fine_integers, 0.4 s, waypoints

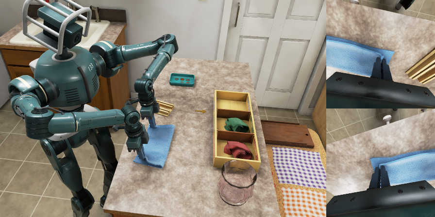R 502 -37 30, 15 9 -98, -47 88 0, 4. L 420 132 34, 17 8 -98, -47 88 -1, 4. Base. Camera 1054 -611 900, -48 62 -62, 78 62 1
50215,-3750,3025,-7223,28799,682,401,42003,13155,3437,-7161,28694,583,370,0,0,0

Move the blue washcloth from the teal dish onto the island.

49588,-4049,1898,-7227,28815,661,3801,41365,12806,2292,-7162,28697,585,3770,-4,1,-1
